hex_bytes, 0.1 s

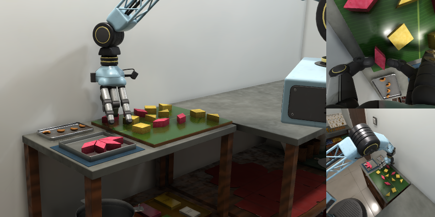R -176 360 1318, 1 100 -3, 38 -4 -92, 30, tips 0 -28 158, 30 120 162, 0 25 160, -30 124 157. Camera 1174, 1 24 97, 100 -2 0

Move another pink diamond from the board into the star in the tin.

800800800800800800D3D80082A7FF8008008008007D8801800800800
